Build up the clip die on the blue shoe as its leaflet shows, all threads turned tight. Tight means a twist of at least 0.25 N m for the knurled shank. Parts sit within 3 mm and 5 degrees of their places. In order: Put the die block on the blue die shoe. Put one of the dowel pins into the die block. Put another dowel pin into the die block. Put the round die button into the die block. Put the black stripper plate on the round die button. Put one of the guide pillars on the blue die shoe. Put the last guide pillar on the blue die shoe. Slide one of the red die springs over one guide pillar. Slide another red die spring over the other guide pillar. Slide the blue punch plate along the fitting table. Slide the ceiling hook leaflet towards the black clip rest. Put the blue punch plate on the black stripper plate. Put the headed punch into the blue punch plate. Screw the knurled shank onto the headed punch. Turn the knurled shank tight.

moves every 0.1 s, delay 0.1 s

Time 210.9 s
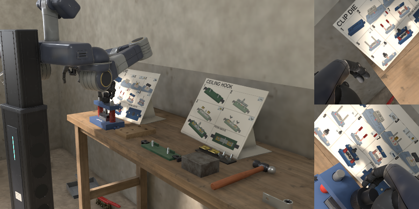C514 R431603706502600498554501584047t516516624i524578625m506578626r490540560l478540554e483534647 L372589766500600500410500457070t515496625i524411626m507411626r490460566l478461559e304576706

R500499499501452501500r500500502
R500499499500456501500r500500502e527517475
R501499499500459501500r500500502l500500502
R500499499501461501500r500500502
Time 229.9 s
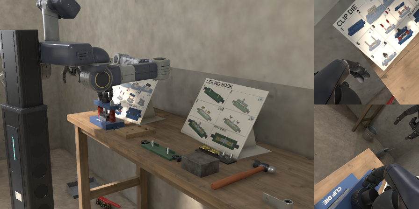C514 R431603706501600501417501555048t515515625i524578626m506578625r490540566l478539560e502555632 L372589766500600500410500457070t515496625i524411626m507411626r490460566l478461559e304576706

R500500498501451500500
R500500499500450500500e470506533
R500499499500452499500
R500498499501462499500
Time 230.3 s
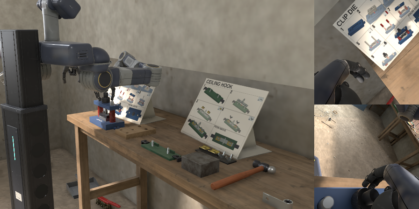C514 R431603706499600502401499485048t515515625i524578626m506578625r490540566l478539560e493564643 L372589766500600500410500457070t515496625i524411626m507411626r490460566l478461559e304576706

R500499498500475500500e478495518
R501500498500488499500
hold
hold
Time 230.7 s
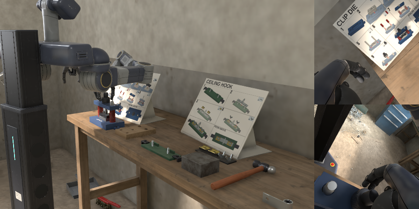C514 R431603706499600502411499455048t515515625i524578626m506578625r490540566l478539560e484562651 L372589766500600500410500457070t515496625i524411626m507411626r490460566l478461559e304576706

hold
Rt500506500i500494500m500495500
R500500499
R500501499i500494500m500495500
R500501498t499500500i500494500m500495500
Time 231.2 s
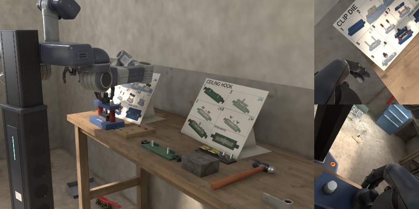C514 R431603706499600502411500455040t515519625i524574626m506574625r490540566l478539560e484562652 L372589766500600500410500457070t515496625i524411626m507411626r490460566l478461559e304576706

R500501498i500499499m500495500
R501501498500502500500t500502499i500498499m500501500
R501501499500511500500t501511498i500496499m500499499r500500499l501500499
R501500499500523500500t502517497i499492499m500495498r500500497l501500497
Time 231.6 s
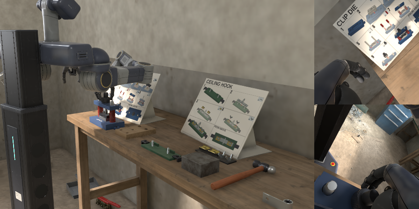C514 R431604706499600501410500456038t515518625i524571625m506572625r490540566l478539560e484562651 L372589766500600500410500457070t515496625i524411626m507411626r490460566l478461559e304576706

R501500498501536500500t502520496i499490498m500491497e529502474
R500500498501546500500t503518496i498489498r500500497l501500497
R500500498500549500500m500490497r500500497e529494468
R500500498500549500500r500500497l501501498
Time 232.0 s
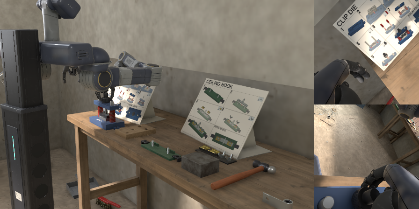C514 R431604706501600502400501506035t514522624i524571625m506572625r490540563l479539556e495563641 L372589766500600500410500457070t515496625i524411626m507411626r490460566l478461559e304576706

R500499499501546500500t504518496r500500497l500500498e517472476
R500499498501542501500e509461483
R500500498500539501500r500501497l500500498
R500500498500538500500
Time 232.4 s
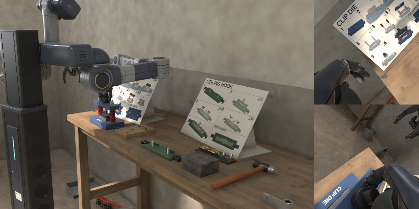C514 R431604706501600501427500569035t514522624i524571626m506572625r490540559l479539554e503552631 L372589766500600500410500457070t515496625i524411626m507411626r490460566l478461559e304576706

R500500498500537499500e491476506
R500500498500540499500t504518496r500501499l500501499e491503515
R500500498500544500500e487509522
R500500498500547500500
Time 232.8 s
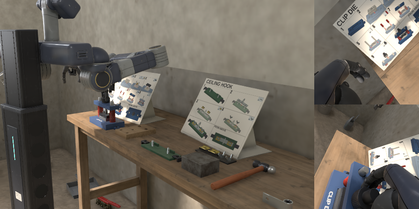C514 R431604706502600500477500597035t514522624i524571626m506572625r490541557l479540552e500543633 L372589767500600500410500457070t515496625i524411626m507411626r490460566l478461559e304576706

R500500498500549499500r499501499l500501499
R500500498500550498500e461492535
R500500498499550499500e457491533
R500500498499550499500e457495529
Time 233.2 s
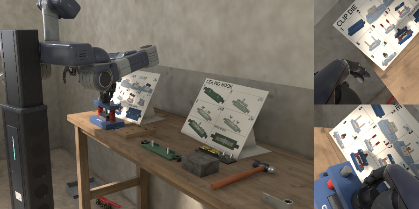C514 R431604706501600500548500588035t516522624i524571626m506572625r490542556l478541551e487542646 L372589766500600500410500457070t515496625i524411626m507411626r490460566l478461559e304576706

R500500498499550499500e458501526
R500500498499543499500e462496519
R500500498499531499500e471491511
R500499498500518499500
